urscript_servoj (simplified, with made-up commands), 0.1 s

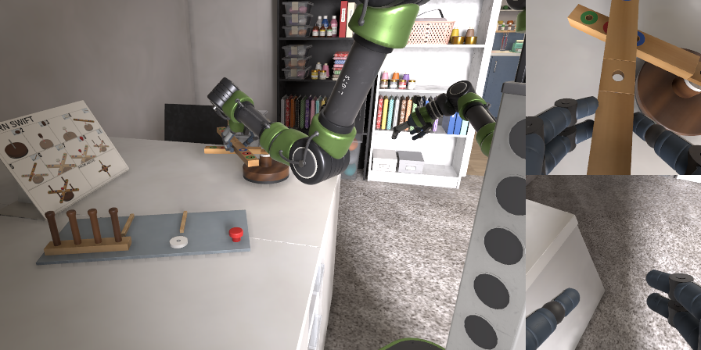R joints 31 -16 126 51 -82 63, 482 -329 146, 68 -18 -71, -26 -97 0, 59, tips 0 -39 145, 12 37 146, -12 37 146. L joints 13 16 96 48 -95 65, 659 241 153, 58 -7 -81, -17 -98 -4, 26, tips 0 22 144, 12 -21 147, -12 -21 146. Torso joints 588. Base. Camera -390 728 511, 81 -45 -37, -49 -87 -1
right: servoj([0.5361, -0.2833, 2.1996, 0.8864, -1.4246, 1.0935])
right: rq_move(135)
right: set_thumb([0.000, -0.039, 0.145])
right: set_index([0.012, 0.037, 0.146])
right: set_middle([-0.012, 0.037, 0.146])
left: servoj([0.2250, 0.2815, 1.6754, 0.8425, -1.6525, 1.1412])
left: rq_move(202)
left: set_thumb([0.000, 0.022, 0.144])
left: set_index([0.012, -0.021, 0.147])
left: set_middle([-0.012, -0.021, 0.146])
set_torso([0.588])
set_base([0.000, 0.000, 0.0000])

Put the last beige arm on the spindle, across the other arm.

right: servoj([0.5375, -0.2838, 2.1993, 0.8888, -1.4246, 1.0918])
right: rq_move(134)
right: set_index([0.012, 0.038, 0.146])
right: set_middle([-0.012, 0.038, 0.146])
left: servoj([0.1620, 0.3827, 1.5324, 0.8807, -1.7490, 1.0066])
left: rq_move(232)
left: set_thumb([0.000, 0.002, 0.137])
left: set_index([0.012, -0.002, 0.140])
left: set_middle([-0.012, -0.003, 0.140])
set_base([0.000, 0.000, -0.0004])
